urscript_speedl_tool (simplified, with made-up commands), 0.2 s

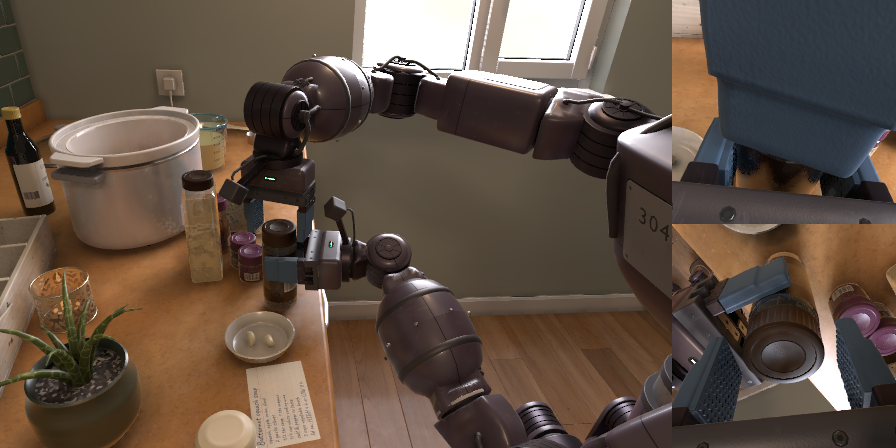R -71 341 614, 0 100 0, -95 0 30, 69. L -78 398 612, -100 4 5, 5 0 100, 52. Camera 484, 2 48 88, 100 -4 0

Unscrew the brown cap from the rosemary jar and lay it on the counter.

right: speedl(in_tool([0.000, -0.004, 0.025, 0.00, 0.00, 0.00]), a=5)
right: rq_move(68)
left: speedl(in_tool([0.000, 0.000, 0.000, 0.00, 0.00, 0.00]), a=5)
left: rq_move(138)
